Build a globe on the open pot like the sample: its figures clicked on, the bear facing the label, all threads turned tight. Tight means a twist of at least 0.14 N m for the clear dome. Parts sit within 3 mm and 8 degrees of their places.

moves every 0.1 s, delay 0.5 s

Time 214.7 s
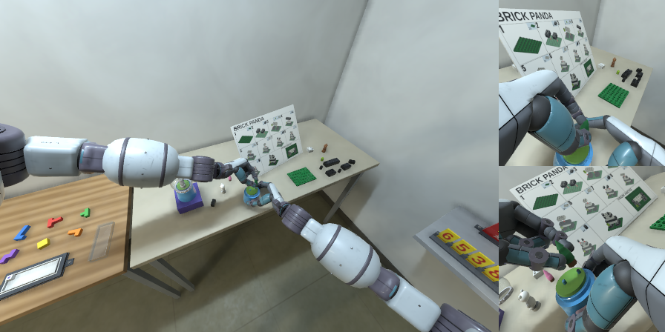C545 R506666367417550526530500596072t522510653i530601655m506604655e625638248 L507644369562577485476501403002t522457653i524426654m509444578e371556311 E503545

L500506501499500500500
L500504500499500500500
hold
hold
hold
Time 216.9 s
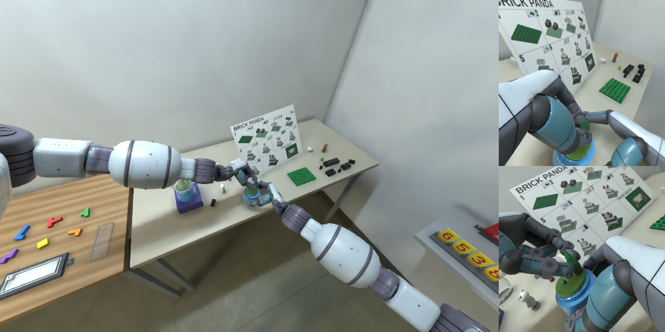C545 R506666367417550526530500596072t522510653i530601655m506604655e625638248 L507649369563576483476498403002t523457653i524426654m509444578e372557312 E503545

L500501500
L500498500
L501497500
L501496500
hold
hold
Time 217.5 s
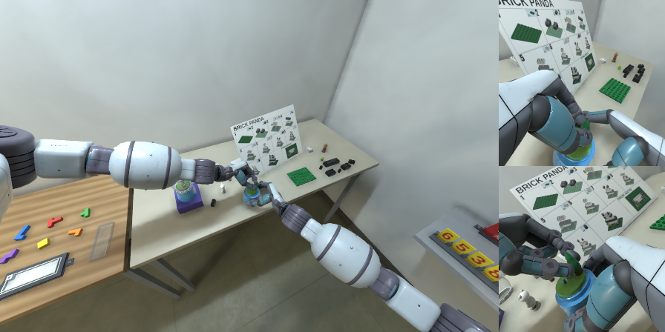C545 R506666367417550525529500596072t522510653i530601655m506604655e625638248 L507649369563576483476498403002t523457653i524426654m509444578e372558312 E503545

L500500500t501489497
L500501500
hold
hold
Lt501492498i501507499
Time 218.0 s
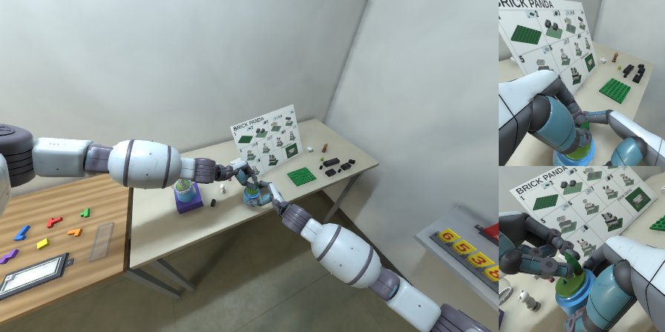C545 R506666367417550526530500596072t522510653i530601655m506604655e625638247 L507648369562576483476497403002t522457653i524426654m509444578e372557312 E503545

Lt500497499i500502499e501497501
L499501500t500501500i500500499
L500501500i500499500
Lt500501500i500499500
Lt500501500i500499500
Lt500503500i499497500
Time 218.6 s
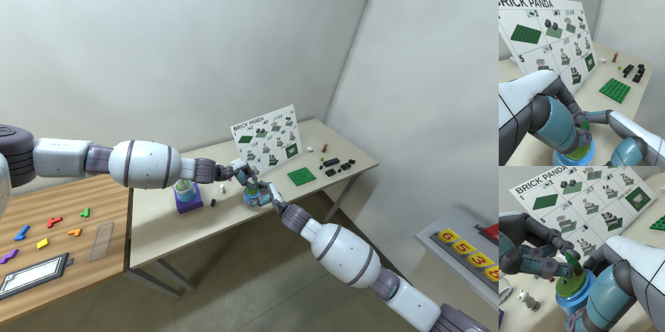C545 R506666367417550526530500596072t522510653i530601655m506604655e625638247 L507649369562576483476497403002t522457653i524425655m509444578e372557312 E503545

Lt500509500i499493500m500502503
Lt500512499i499490500m500501505
Lt500512500i499488500m500501510
Lt500507500i499492500m500501509
Li500497500m500500507
Lm500500505
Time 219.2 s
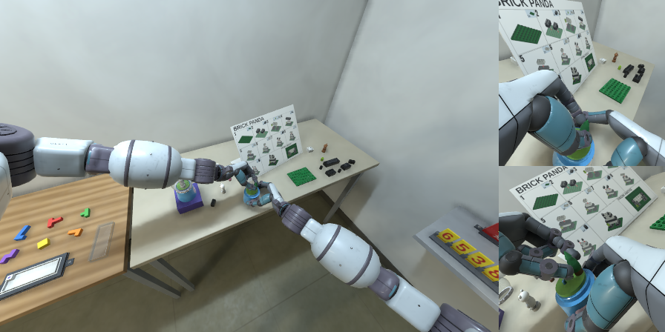C545 R506666367417550526530500596072t522510653i530601655m506604655e625638248 L507649369562576483476497403007t522460653i523422654m509444578e372557312 E503545

Li500501500
L499499500
L494490501
L488480503
L484472505
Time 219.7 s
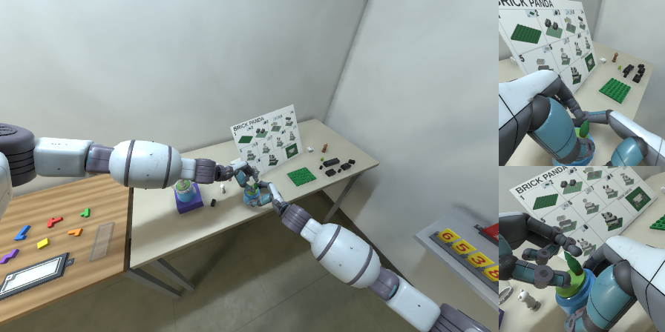C545 R506666367417550526530500596072t522510653i530601655m506604655e625638248 L507649369562576483476497403025t522473653i522410654m509446590e372557312 E503545

L483469504500500502500
L482463502501499506500
L481459499503499511500e494449492
L480457497504502515500e495449490
L480458497505506517500e496454489
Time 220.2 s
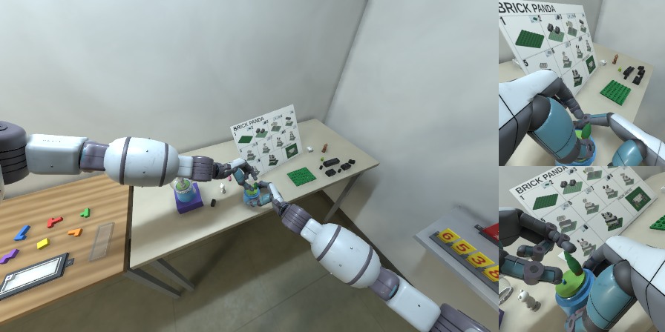C545 R506666367417550526530500596072t522510653i530601655m506604655e625638247 L504644370563576483476498403025t522473653i522411654m509446592e370550311 E503545

L479460498505510516500e495459487
L477466500505513514500e494468486
L474480504504516511500e492486487
L473495508503518509500e489504489
L477511511503519506500e489521494
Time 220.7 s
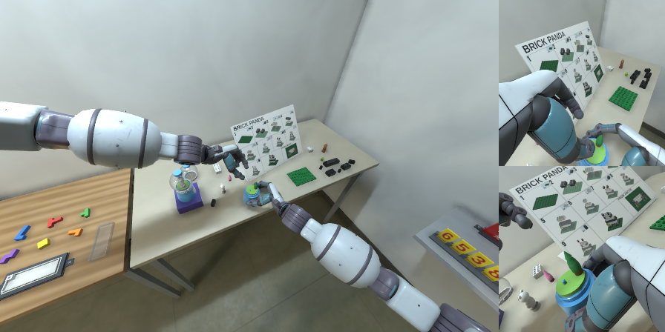C545 R506666367417550526530500596072t522510653i530601655m506604655e625638248 L493624370550586486476499403025t522473653i522411654m509446593e366527306 E503545

L482522512502519503500e495528501
L487527511501520501500e499529505
L490523511501520500500e502529507
L491524509500520500500
L491523508499519499500
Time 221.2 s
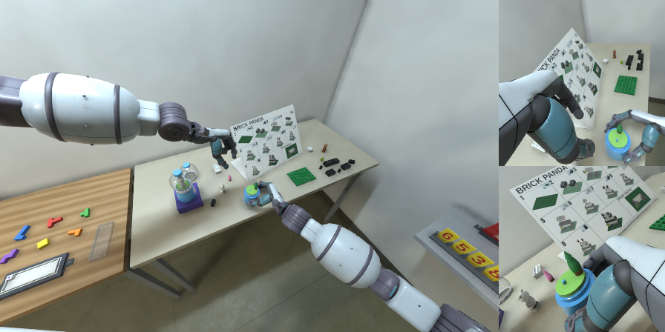C545 R506666367417550526530500596072t522510653i530601655m506604655e625638248 L480613372527595484452499412025t522473653i522411654m509446592e361523300 E503545

L490523509498519498500
L489526511496519498500
L487530513494518497500
L486531514492517496500e523532519
L485530513491515496500e526528520
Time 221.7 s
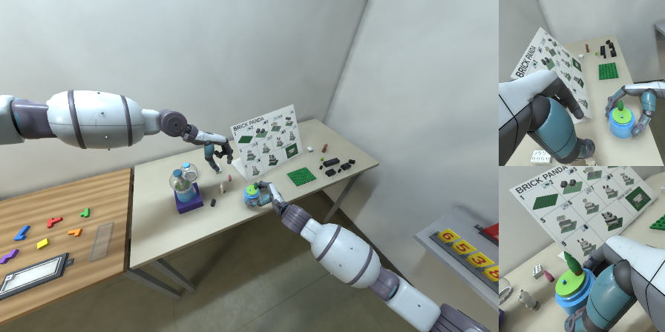C545 R506666367417550526530500596072t522510653i530601655m506604655e625638247 L473626377519595477425499434025t522473653i522411654m509446593e362539303 E503545

L487525512491512497500
L490520508492509498500
L493514505495506499500
L496506503498503500500
hold
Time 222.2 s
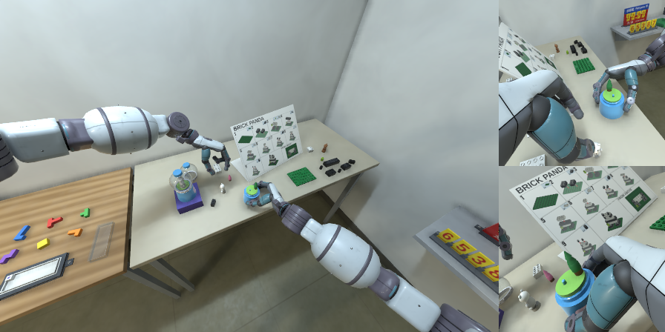C545 R506666367417550526530500596072t522510653i530601655m506604655e625638247 L467640382516591462408500461025t522473653i522411654m509446593e371556311 E503545

hold
hold
L507509497t500498500
L513517494500501500500
L515524490t500494499i500504499m500500499e506510503
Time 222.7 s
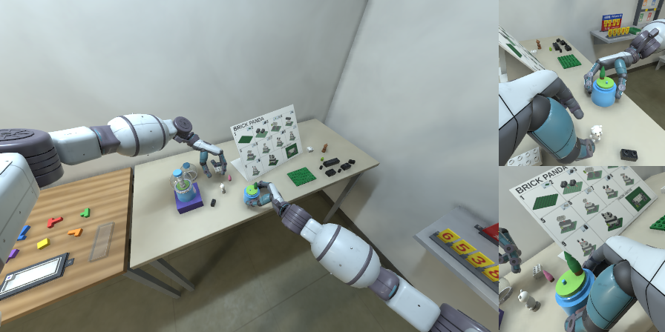C545 R506666367417550526530500596072t522510653i530601655m506604655e625638247 L462647385514587452404500473025t522473653i522411654m509446593e378563316 E503545

L512523490t500499500i500502500m499500500e504508501
L508522489t500497500
L504519490t500502501i500498501m500500501
L502516491t499500500i500499500
L502513493t500502500i500501500
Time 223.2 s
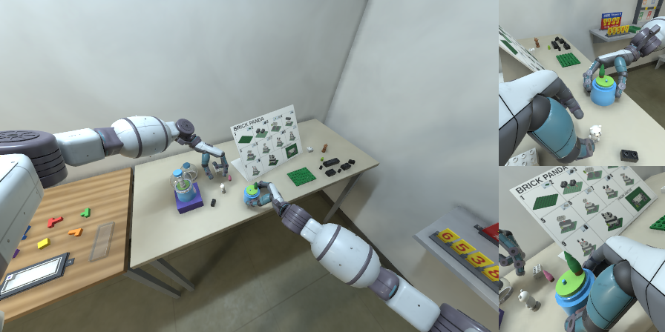C545 R506666367417550526530500596072t522510653i530601655m506604655e625638248 L466652383513587452404500474023t522472653i522411654m509446592e380566317 E503545

L501507496t500501500i500501500
hold
L500500500
hold
Lt500498500i500501500
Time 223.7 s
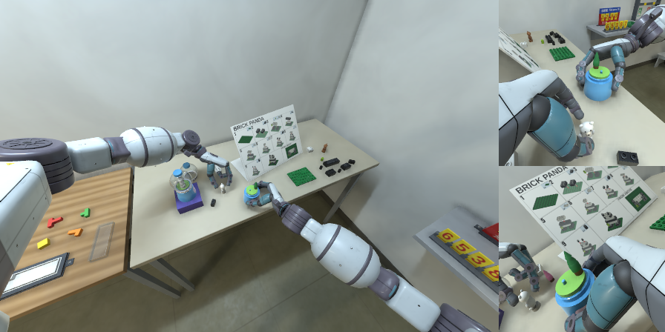C545 R506666367417550526530500596072t522510653i530601655m506604655e625638248 L469662378513587452404500474021t521470653i522412654m509446593e380570316 E503545

Lt500494500i500504500
hold
Lt500495500i500504500
Lt500496500i501505500
Lt500496500
Lt500496500i501505500
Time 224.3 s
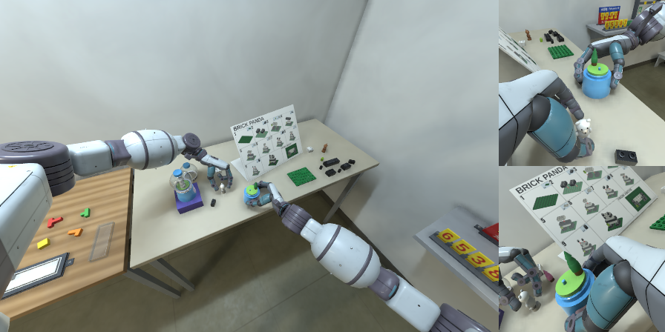C545 R506666367417550526530500596072t522510653i530601655m506604655e625638248 L469664378513587452404500474020t521470653i523413655m509446593e380571316 E503545

Lt500495500i500504500
Lt500495500i500504500
Lt499495500i500504500
Lt499495500i500504500
Lt500499500i500501500
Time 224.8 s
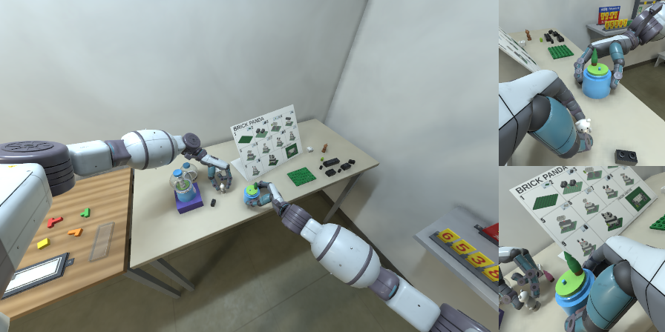C545 R506666367417550526530500596072t522510653i530601655m506604655e625638248 L469664378513587452404500474009t522463653i524420655m509446593e380571316 E503545

Lt501494498i501506498m500500498
Lt502489496i502511496m500501496
Lt502485495i503514495
Li502513496m500500496
Lt502485495i502514496m500500496
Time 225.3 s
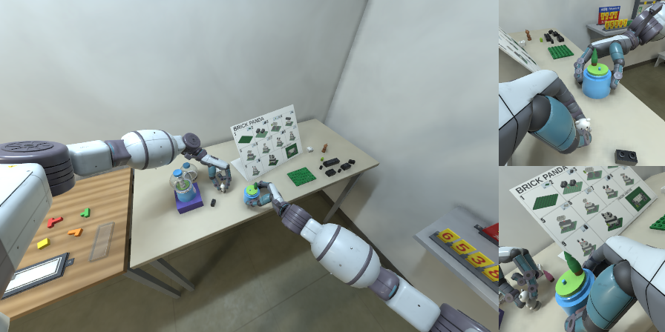C545 R506666367417550526530500596072t522510653i530601655m506604655e625638248 L469663378513587452404500474002t521457654i524424655m509446593e380571316 E503545

Lm500500496
Lm500500496
L500497500
L500487500500499500500m500500496
L500476499501498500500e490483497
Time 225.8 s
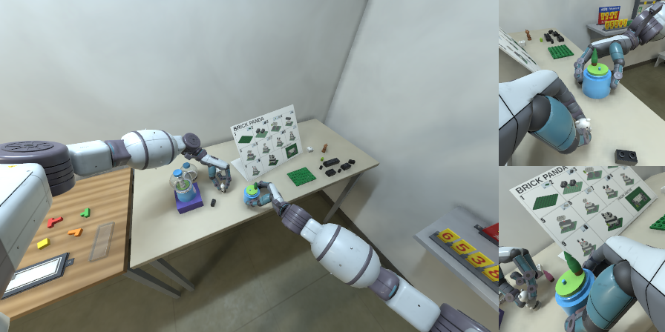C545 R506666367417550526530500596072t522510653i530601655m506604655e625638248 L469664378513587452404500474000t522456653i524426654m509446588e380571316 E503545

L501470496504493501500m500499497
L504471492506488502500
L504474490507484502500
L505475490507482502500m500499498
L506477491506482502500e477468483
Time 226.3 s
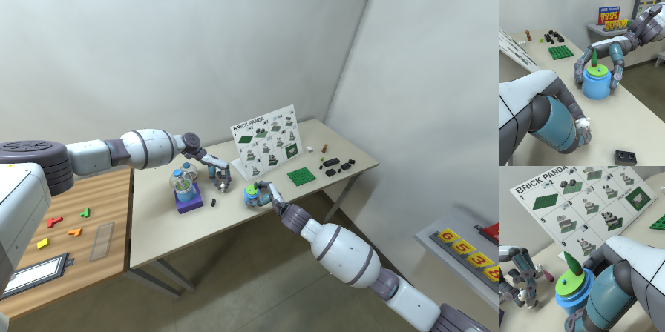C545 R506666367417550526530500596072t522510653i530601655m506604655e625638247 L469660377513587452404500473000t522455653i524425655m509446582e378567315 E503545

L508478492506482503500
L509479493505481503500
L510480493504481502500
L510484494502483501500
L510487495501486500500
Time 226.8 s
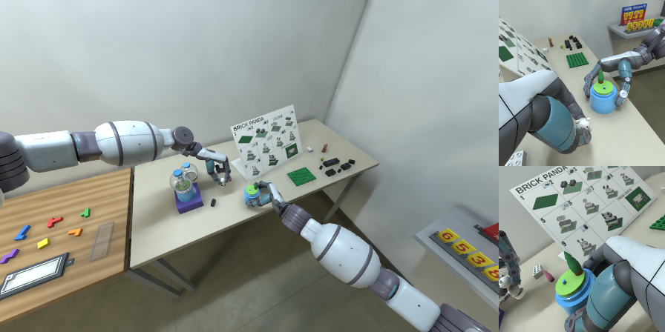C545 R506666367417550526529500596072t522510653i530601655m506604655e625638248 L472647374520592466413500450000t522455653i524425655m509445579e365553306 E503545

L509489496500487500500e506473503
L509491496500486500500e499491498
L511492496500485500500e493514494
L512494496500484500500e490527493
L513494496500482499500
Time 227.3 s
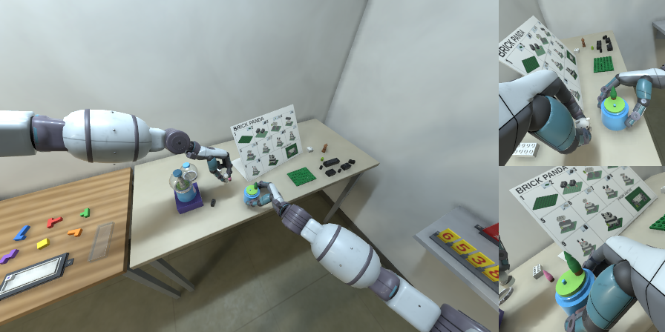C545 R506666367417550526530500596072t522510653i530601655m506604655e625638248 L476637371525595479434501425000t522455653i524425655m509444578e363533304 E503545

L514497496500481498500
L515498496500480497500
L515501495500480497500
L514502495500481497500e506522506
L514503495500481496500e509519508
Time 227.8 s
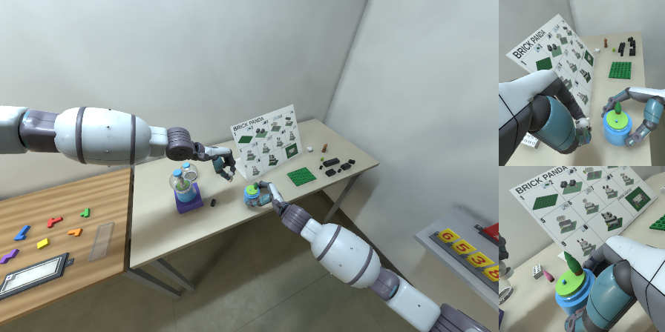C545 R506666367417550526530500596072t522510653i530601655m506604655e625638248 L482633369529595486455501411000t522455653i524425655m509444578e361539302 E503545

L514504494500481496500
L513505494501481496500
L513506493501481496500
L512507493501481495500
L512507493501481496500e519522513
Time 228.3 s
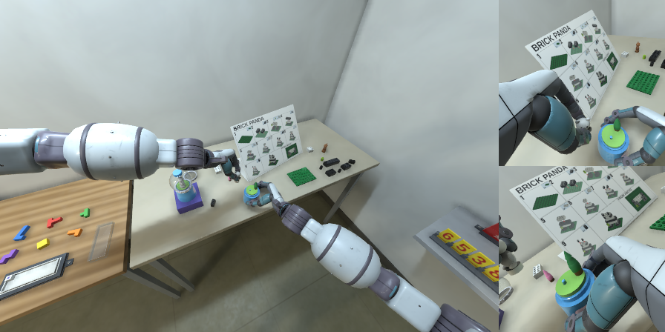C545 R506666367417550526530500596072t522510653i530601655m506604655e625638247 L490632367537593497488501401000t522455653i524425655m509444578e363551304 E503545

L511507494501482496500e521520514
L511506494501484496500t503486496e521519513
L509509495501487498500e518518511
L506511497501492499500e514514507
L502512499
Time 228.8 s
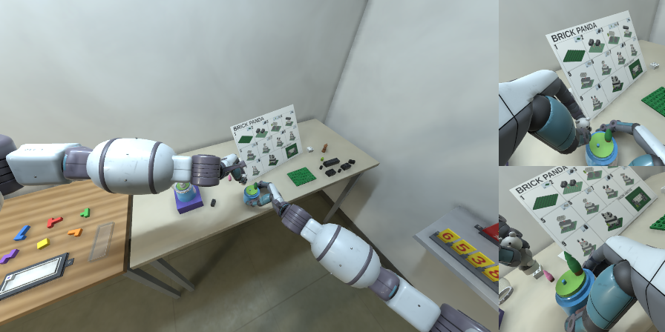C545 R506666367417550526530500596072t522510653i530601655m506604655e625638247 L497635365543589512523502403000t522455653i524425655m509444578e370563309 E503545

L500507500500499500500
hold
hold
hold
L502504501501502501500
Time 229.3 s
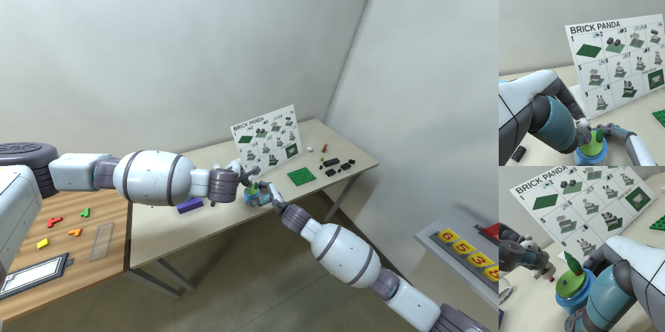C545 R506666367417550526530500596072t522510653i530601655m506604655e625638248 L501639364543587523544502410000t522456653i524426655m509444578e377571313 E503545

L504507503501503501500
L504508502
L502506501500501500500
L501504500
hold
hold
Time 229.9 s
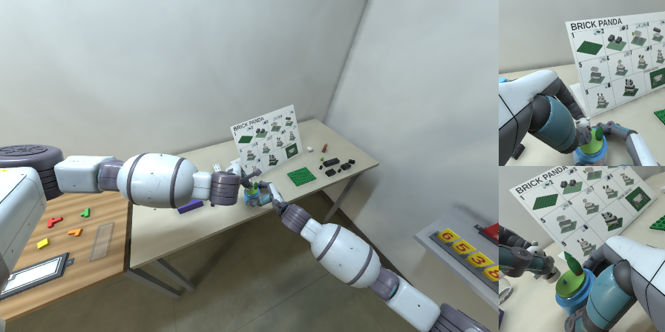C545 R506666367417550526530500596072t522510653i530601655m506604655e625638248 L501641364543587523543503410000t523456653i524426655m509444578e378572314 E503545

hold
hold
L500500501
hold
hold
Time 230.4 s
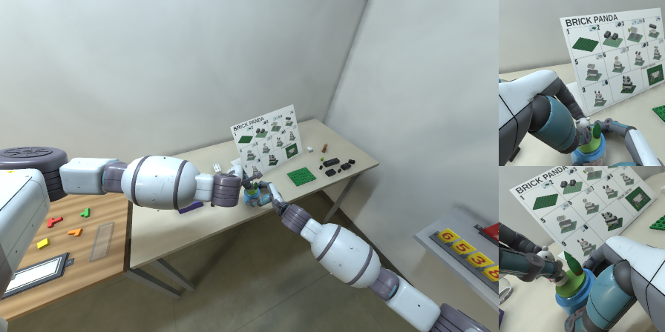C545 R506666367417550526530500596072t522510653i530601655m506604655e625638248 L502643364543587523542503409000t523456653i524426655m509444578e379573314 E503545

hold
L500502500
L500504500
L500505500
L500503500
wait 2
L500501500
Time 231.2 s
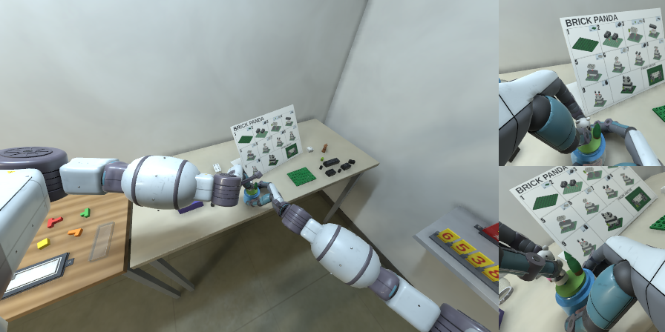C545 R506666367417550526530500596072t522510653i530601655m506604655e625638248 L502644365543587523542503409000t523456653i524426655m509444578e379574314 E503545

L500502500
L500503500
L500503500e501499501
L500504500e501499501
L500505500e501501501
L500506500t500487495e501503500
